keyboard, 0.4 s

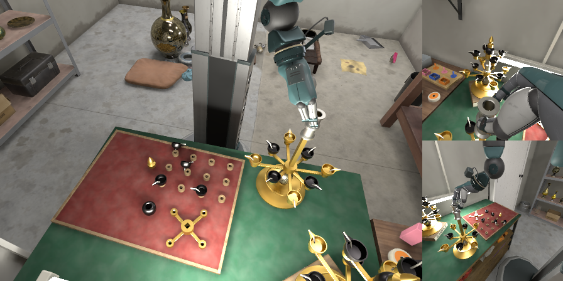R 249 380 389, 52 85 -11, -20 0 -98, 11, tips 16 29 124, 15 65 125, 7 45 63. Base. Camera 700, 3 77 64, 100 -3 0

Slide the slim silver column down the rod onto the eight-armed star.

> d1 f15 w1 x11
